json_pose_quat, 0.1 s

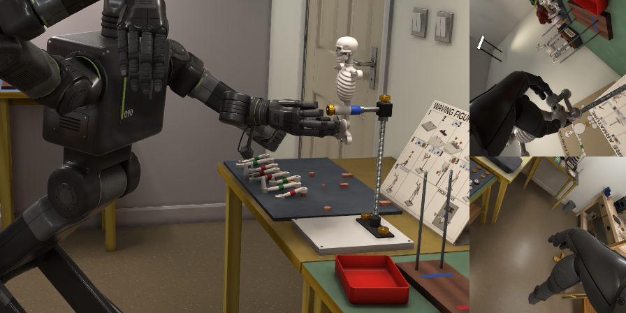R 407 -458 428, 0 0 -100, 50 -86 0, 96, tips 15 -12 123, 21 106 124, 4 106 125, -13 107 122, -28 104 102. L 526 111 264, 80 60 0, -60 80 1, 48, tips 15 -16 125, 24 -78 125, 6 -78 125, -10 -40 66, -21 -39 60. Base. Camera 1025 -1500 617, -40 88 -25, 91 42 3
{"right": {"position": [0.407, -0.458, 0.428], "rotation": [0.002, -0.966, -0.260, 0.000], "gripper": 0.096, "thumb": [0.015, -0.012, 0.123], "index": [0.021, 0.106, 0.124], "middle": [0.004, 0.106, 0.125], "ring": [-0.013, 0.107, 0.122], "little": [-0.028, 0.104, 0.102]}, "left": {"position": [0.526, 0.111, 0.264], "rotation": [0.670, -0.222, 0.671, 0.228], "gripper": 0.048, "thumb": [0.015, -0.016, 0.125], "index": [0.024, -0.078, 0.125], "middle": [0.006, -0.078, 0.125], "ring": [-0.010, -0.040, 0.066], "little": [-0.021, -0.039, 0.060]}, "base": [0.000, 0.000, 0.000]}

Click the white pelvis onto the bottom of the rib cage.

{"right": {"rotation": [0.002, -0.966, -0.260, -0.001]}, "left": {"position": [0.526, 0.110, 0.264], "gripper": 0.046, "thumb": [0.015, -0.016, 0.124], "index": [0.024, -0.077, 0.125], "middle": [0.006, -0.077, 0.125], "ring": [-0.009, -0.040, 0.066], "little": [-0.021, -0.039, 0.059]}}
